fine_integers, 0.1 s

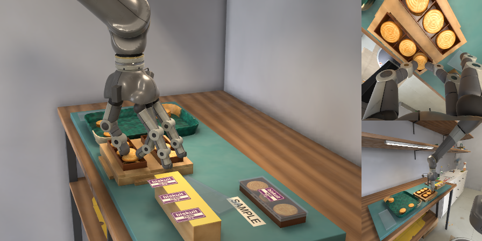R 507 -6 84, 0 0 -100, 68 -74 0, 16, tips 0 -22 175, 30 101 174, 0 18 177, -30 95 176. Base. Camera 225 -897 467, 38 86 -33, 91 -40 0
50694,-557,8383,29254,11414,17,1639,0,-2179,17503,3034,10054,17435,0,1791,17662,-3034,9524,17579,0,0,0

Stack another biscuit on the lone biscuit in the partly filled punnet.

50671,-595,7913,29254,11409,42,188,0,-1920,17399,3034,10044,17442,0,1401,17558,-3034,9521,17589,-1,0,0
